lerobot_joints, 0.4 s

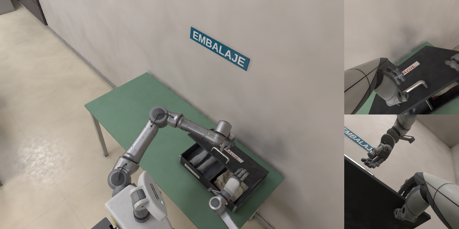R joints 45 49 -70 115 -53 -79 102, 664 -143 288, 95 -2 -31, 31 0 95, 41, tips 14 22 134, 25 79 136, 6 79 136, -11 80 132. L joints 106 41 -84 93 88 -78 74, 690 16 352, -24 1 -97, -97 2 24, 30, tips 15 -28 134, 25 -74 135, 7 -74 135, -11 -74 131. Torso joints 726. Base. Camera -144 -363 1603, 47 47 -75, 72 -69 2
{"right_j1.pos": 45.4, "right_j2.pos": 48.7, "right_j3.pos": -70.5, "right_j4.pos": 115.0, "right_j5.pos": -53.3, "right_j6.pos": -78.5, "right_j7.pos": 102.2, "right_grip.pos": 39, "right_thumb_x.pos": 13.9, "right_thumb_y.pos": 22.1, "right_thumb_z.pos": 134.2, "right_index_x.pos": 24.6, "right_index_y.pos": 79.0, "right_index_z.pos": 135.5, "right_middle_x.pos": 6.5, "right_middle_y.pos": 79.3, "right_middle_z.pos": 135.5, "right_ring_x.pos": -11.4, "right_ring_y.pos": 79.5, "right_ring_z.pos": 131.8, "left_j1.pos": 105.6, "left_j2.pos": 40.9, "left_j3.pos": -84.3, "left_j4.pos": 93.2, "left_j5.pos": 88.0, "left_j6.pos": -77.7, "left_j7.pos": 73.9, "left_grip.pos": 29, "left_thumb_x.pos": 14.8, "left_thumb_y.pos": -27.7, "left_thumb_z.pos": 134.1, "left_index_x.pos": 24.7, "left_index_y.pos": -73.6, "left_index_z.pos": 135.2, "left_middle_x.pos": 6.6, "left_middle_y.pos": -73.6, "left_middle_z.pos": 135.1, "left_ring_x.pos": -11.1, "left_ring_y.pos": -74.2, "left_ring_z.pos": 131.1, "t1.pos": 726.5, "forward.pos": 0.0, "left.pos": 0.0, "turn_left.pos": 0.0}

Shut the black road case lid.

{"right_j1.pos": 45.4, "right_j2.pos": 48.8, "right_j3.pos": -70.5, "right_j4.pos": 115.1, "right_j5.pos": -53.3, "right_j6.pos": -78.6, "right_j7.pos": 102.1, "right_grip.pos": 25, "right_thumb_x.pos": 14.9, "right_thumb_y.pos": 29.1, "right_thumb_z.pos": 132.2, "right_index_x.pos": 24.6, "right_index_y.pos": 79.0, "right_index_z.pos": 135.5, "right_middle_x.pos": 6.4, "right_middle_y.pos": 79.5, "right_middle_z.pos": 135.6, "right_ring_x.pos": -11.3, "right_ring_y.pos": 79.5, "right_ring_z.pos": 131.7, "left_j1.pos": 103.1, "left_j2.pos": 41.2, "left_j3.pos": -85.2, "left_j4.pos": 96.5, "left_j5.pos": 84.9, "left_j6.pos": -75.8, "left_j7.pos": 77.6, "left_grip.pos": 29, "left_thumb_x.pos": 14.7, "left_thumb_y.pos": -27.2, "left_thumb_z.pos": 134.1, "left_index_x.pos": 24.7, "left_index_y.pos": -73.7, "left_index_z.pos": 135.2, "left_middle_x.pos": 6.6, "left_middle_y.pos": -73.6, "left_middle_z.pos": 135.1, "left_ring_x.pos": -11.1, "left_ring_y.pos": -74.3, "left_ring_z.pos": 131.1, "t1.pos": 726.6, "forward.pos": 0.0, "left.pos": -0.2, "turn_left.pos": 0.0}
